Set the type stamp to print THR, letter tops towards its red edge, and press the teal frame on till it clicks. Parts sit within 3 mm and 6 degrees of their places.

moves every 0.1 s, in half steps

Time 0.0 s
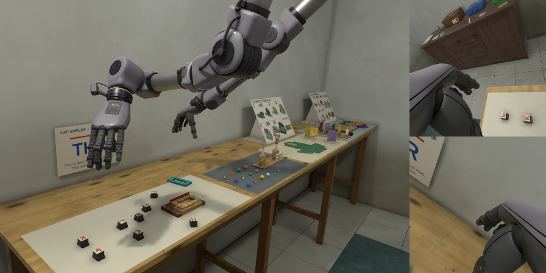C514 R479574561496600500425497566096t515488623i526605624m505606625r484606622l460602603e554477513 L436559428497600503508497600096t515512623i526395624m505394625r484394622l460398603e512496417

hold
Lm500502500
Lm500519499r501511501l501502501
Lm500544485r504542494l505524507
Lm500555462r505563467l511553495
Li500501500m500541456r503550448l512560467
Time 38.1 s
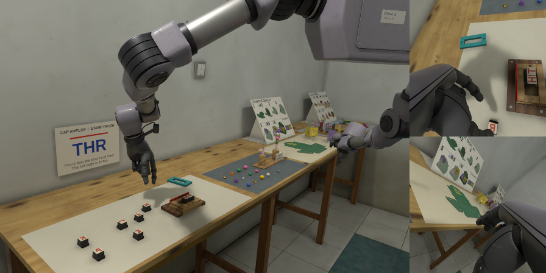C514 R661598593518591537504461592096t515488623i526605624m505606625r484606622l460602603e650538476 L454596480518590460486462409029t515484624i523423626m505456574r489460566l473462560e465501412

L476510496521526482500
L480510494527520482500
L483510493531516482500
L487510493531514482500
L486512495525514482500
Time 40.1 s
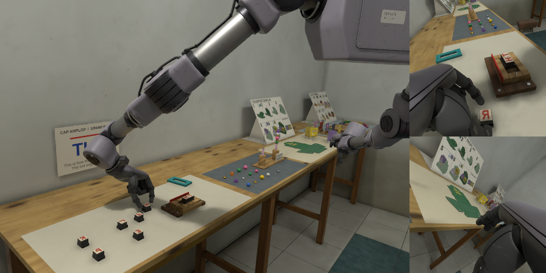C514 R661597593518591537504461592096t515488623i526605624m505606625r484606622l460602603e650538476 L452613474533592476449496414018t515477624i522432626m505456574r489460566l473462560e474518434

L504510496t500496500i500505500
L502506498t500496500i500505500
Lt500496500i500505500
L500500500t500496500i500505500
Lt500496500i500505500
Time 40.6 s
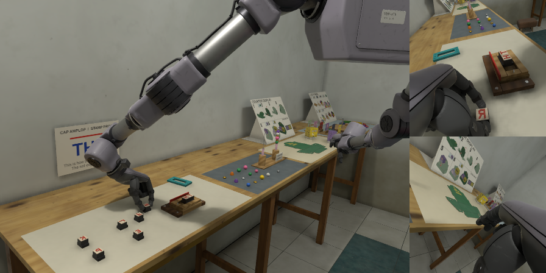C514 R661598593518591537504461592096t515488623i526605624m505606625r484606622l460602603e650538476 L453614474533592476449496414009t515471624i522439626m505456574r489460566l473462560e475519434

Lt500496500i500506500
Lt500496499i499505498l500500499
Lt501490497i499510496m500500497r500500497l500500498
Lt502485495i499514494l500500497
L500498500i499513495m500500497r500500497
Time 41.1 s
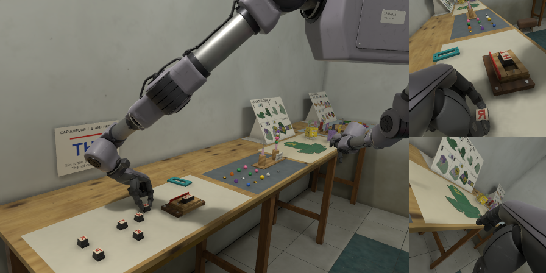C514 R661598593518591537504461592096t515488623i526605624m505606625r484606622l460602603e650538476 L453614474532592476449496414006t514470624i521442626m505456572r489460564l473462558e475519434

L498482500t502485496i499514495m500500497r500500497l500500498
L498464500500498500500m500500497l500500498
L502446498500490502500t503486496i499515494m500500497r500500497l500500498
L510442499498478502500
L518452497492472503500m500500497r500499497l500499498
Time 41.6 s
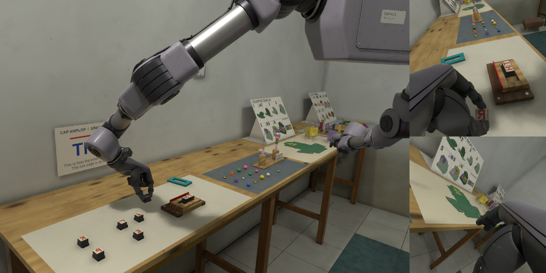C514 R661598593517591537504461592096t515488623i526605624m505606625r484606622l460602603e650538477 L454604474533592478456494410005t514469624i521442626m505456568r489460560l473462555e469509419

L520470502486470505500
L522480504479470506500
L520484504477472506500t504486496m500500497r500499498l500499498
L518488503480470504500
L518490503482466505500
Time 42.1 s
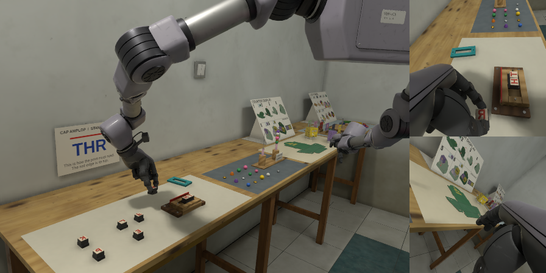C514 R661598593518591537504461592096t515488623i526605624m505606625r484606622l460602603e650538476 L459599474534589471481476405005t514469624i521442626m505456563r488458556l472461552e463498410

L520494502486462503500
L520496502490462501500
L520498500492462499500
L522498500494460500500
L522498500494460500500
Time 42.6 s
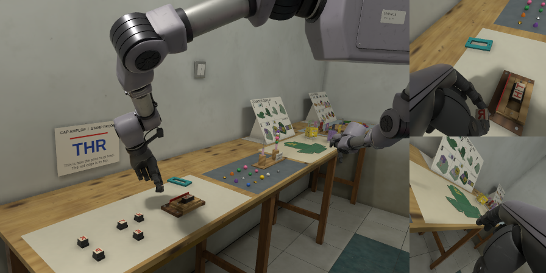C514 R661598593518591537504461592096t515488623i526605624m505606625r484606622l460602603e650538476 L464598474543587475514466407005t514469624i521442626m505456563r488458556l472461552e462492406

L522498498494460500500
L522500500496460500500
L524500500498460500500
L524500498500460500500
L522500498502460500500
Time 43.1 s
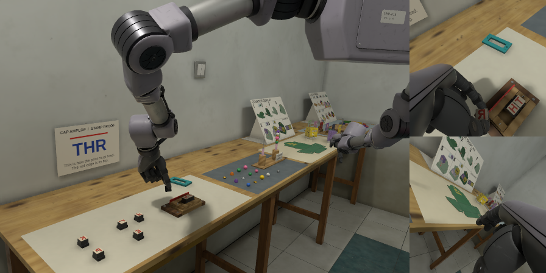C514 R661598593518591537504461592096t515488623i526605624m505606625r484606622l460602603e650538476 L471597475549586489546464419005t514469624i521442626m505456563r488458556l472461552e466493398

L522500498502460502500
L522502498504460504500
L524504498509462511500
L522506496513466515500
L520508496515470517500
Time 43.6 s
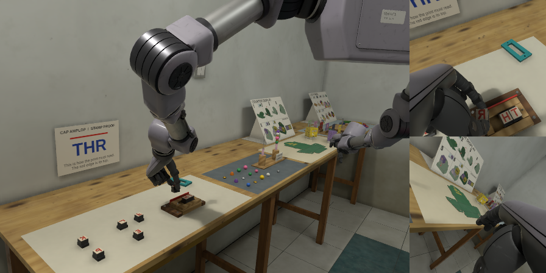C514 R661598593518591537504461592096t515488623i526605624m505606625r484606622l460602603e650538476 L476598475544589511573472437005t514469624i521442626m505456563r488458556l472461552e479502386

L520510498513472517500
L520512500507470511500
L520512502502470502500
L514518501500478500500
L508522501500486500500
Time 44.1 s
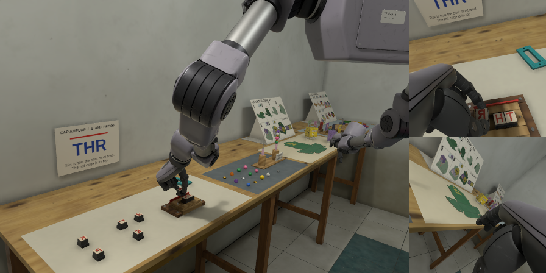C514 R661597593518591537504461592096t515488623i526605624m505606625r484606622l460602603e650538476 L481601475532591525588481457005t514469624i521442626m505456563r488458556l472461552e497515380

hold
L500504500
Lt505486496m500499500r500499500l500499499
hold
L500502500
